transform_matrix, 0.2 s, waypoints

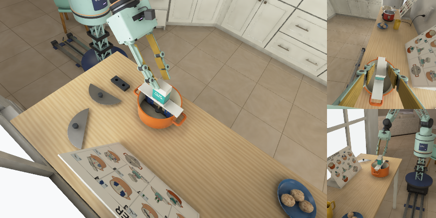R 977 -394 1087, 62 -1 -78, 1 -100 1, 54. Base. Camera 1190 -725 1539, -23 45 -86, 78 61 12
matrix: 0.784 0.005 0.621 0.977 0.011 -1.000 -0.006 -0.394 0.621 0.011 -0.784 1.087; gripper: 0.054
base: 0.000 0.000 0.000

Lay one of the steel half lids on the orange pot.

matrix: 0.786 0.014 0.618 0.947 0.013 -1.000 0.006 -0.401 0.619 0.003 -0.786 1.113; gripper: 0.048
